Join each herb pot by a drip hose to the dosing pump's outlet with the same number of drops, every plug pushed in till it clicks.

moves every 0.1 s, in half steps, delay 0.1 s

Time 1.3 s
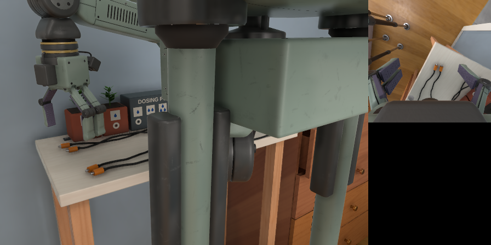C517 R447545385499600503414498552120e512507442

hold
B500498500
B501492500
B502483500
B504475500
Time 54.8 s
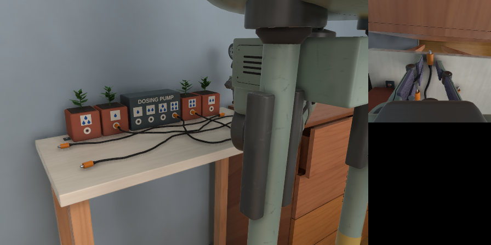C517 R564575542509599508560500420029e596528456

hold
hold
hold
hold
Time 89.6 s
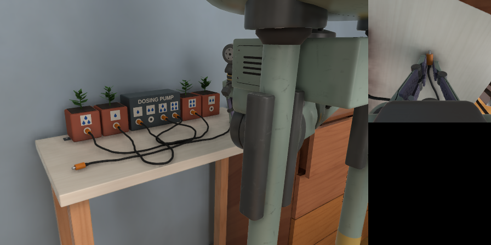C517 R552575509507599509578500437013e612526441

R500498500506496500500
R500494500508492500500
R499490501514488500500
R497486503517484501500
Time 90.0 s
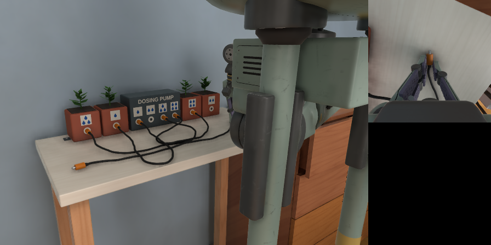C517 R553574509507599513580502439013e613526440

R498480504521478499500
R498476504523472498500e522496468
R497474506523470495500
R494474508520470495500
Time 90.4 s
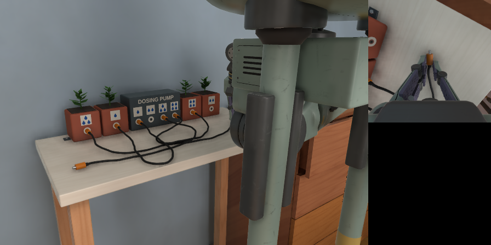C517 R552570510504596529589510456013e618526433

R491476511516470493500
R488478517513466491500
R485482519510466488500
R482486522506466486500
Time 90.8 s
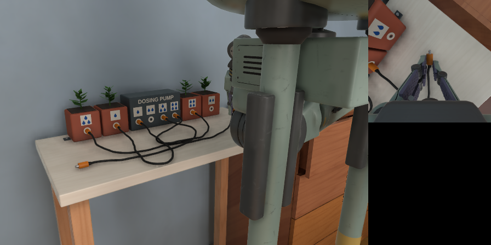C517 R550565512502592539596509475013e618526432

R479490525503466486500e484486518
R481494526502466484500
R479500525500466486500
R479504522496466487500
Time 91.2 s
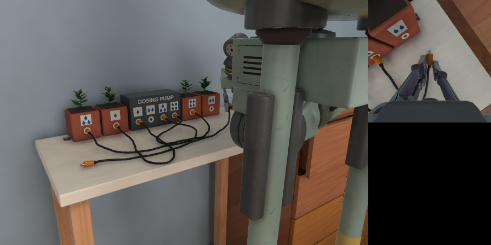C517 R546563517501591542600499500013e616525436

R479510522492466488500
R481512521488466490500
R482514519483468491500
R485512517482470492500e471500533
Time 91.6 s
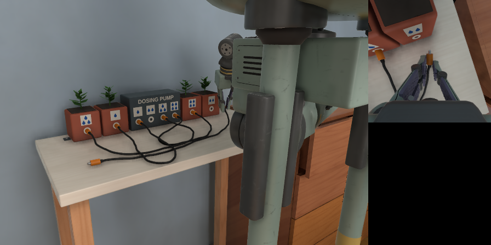C517 R542565521499593537597492524013e611525442

R487512515479470495500e468496533
R487510515476472498500
R488510514477476499500
R491508511480482499500
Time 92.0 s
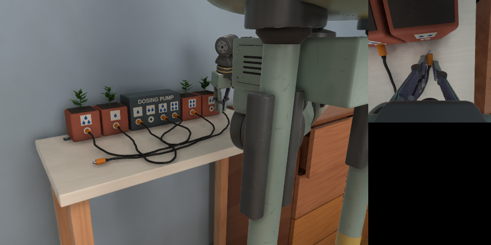C517 R539567525496597522589493545013e605526449

R496506507486488500500
R498502504490492501500
hold
R499500501
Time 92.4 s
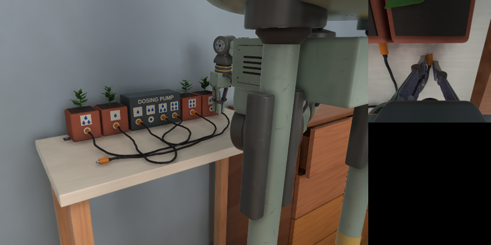C517 R538568527494599510584500555013e600527453

hold
hold
hold
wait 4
R497498506
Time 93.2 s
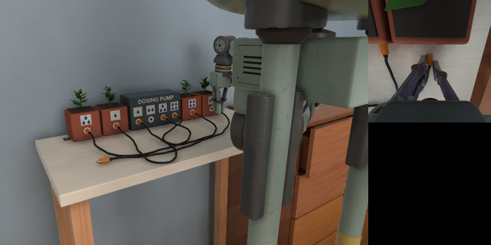C517 R538569527494599510584500555013e600527453

R494498511
R493500512
R494502511501500501500
R495500510
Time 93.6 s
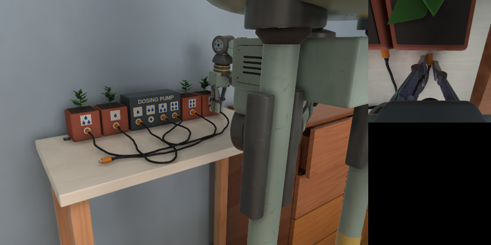C517 R537568529494599510584500555013e598527455

R495500510
R493500510501500501500
R493502510
R493500512504500502500
